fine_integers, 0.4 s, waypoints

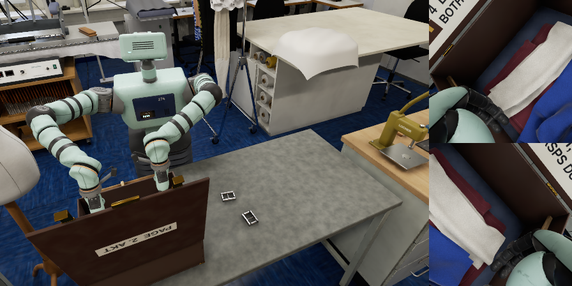R 573 -247 172, -44 -10 -90, 90 3 -44, 19, tips 13 24 104, 18 54 105, 3 56 105. L 533 -37 192, -47 -5 -88, -88 -10 47, 29, tips 13 -18 104, 18 -60 105, 3 -60 105. Base. Camera 1261 -24 935, -77 20 -61, 27 96 -2
57264,-24735,17185,-19525,-20514,5532,1871,1311,2372,10395,1755,5421,10502,342,5585,10495,53281,-3720,19162,20479,-18197,-4556,2891,1254,-1845,10443,1762,-5994,10547,336,-5998,10517,0,0,0

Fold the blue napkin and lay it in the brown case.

58861,-24572,12303,-19552,-17929,6627,1993,1302,2194,10437,1757,5543,10550,341,5550,10496,53314,-3720,19137,20478,-18173,-4660,2901,1320,-1820,10441,1775,-5948,10587,340,-5991,10520,6,-30,-4
